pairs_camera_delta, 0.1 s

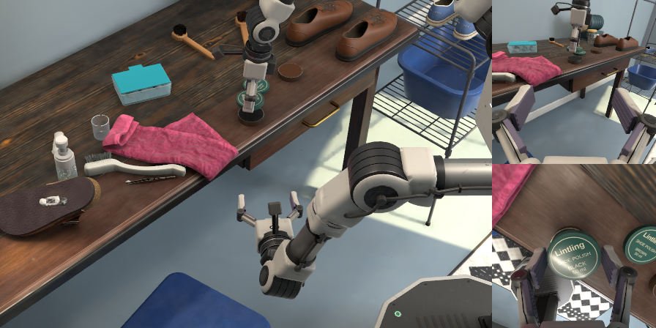R 8 -163 1891, -14 71 69, 6 -69 72, 69. L 44 68 1611, -10 -69 72, 99 -6 9, 96. Camera 1249, 3 -72 -69

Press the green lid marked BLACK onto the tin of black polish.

R: position x=+4 y=+6 z=-3 rotation rx=-0.3 ry=+0.2 rz=-0.2 grip=-10 | L: position x=+0 y=+0 z=+0
